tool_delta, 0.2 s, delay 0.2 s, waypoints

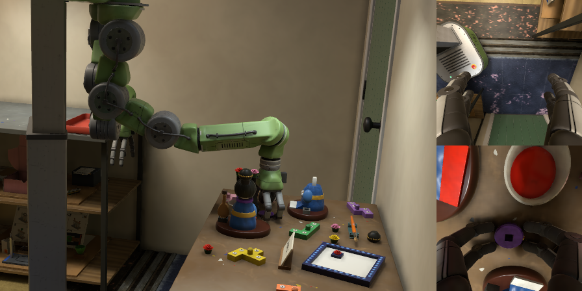R 173 588 1579, 1 100 1, -27 -1 96, 43, tips 18 -30 130, 18 29 130, -18 29 130, -18 -29 130. L -351 611 2228, 0 100 0, 16 0 99, 126, tips 18 74 147, 18 -74 147, -18 -74 147, -18 74 147. Base. Camera 1385, 1 23 97, 100 -6 0

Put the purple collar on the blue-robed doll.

R500500502500500500488t500506500i500493501m500492501r500506501 L500500500499500500500 B500500500
